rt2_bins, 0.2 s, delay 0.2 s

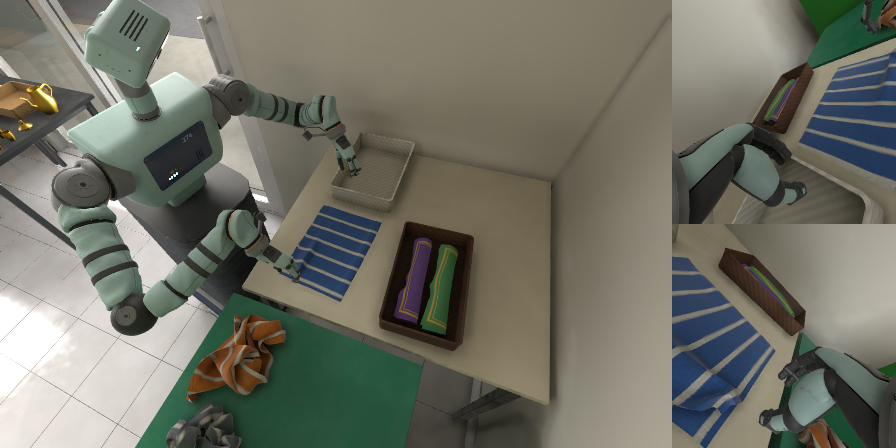R 491 -50 77, 5 0 -100, 99 9 5, 43, tips 12 12 105, 18 67 105, 3 67 105. L 449 322 140, 5 -1 -100, -97 25 -5, 34, tips 13 -16 104, 18 -62 106, 3 -63 106. Base. Camera 882 -292 838, -39 47 -79, 82 56 -7

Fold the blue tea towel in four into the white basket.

0 125 132 127 128 128 130 117 128 128 128 128 128 128 128 128 128 145 102 128 128 129 106 147 128 128 128 128 128 128 128 128 128 128 128 128
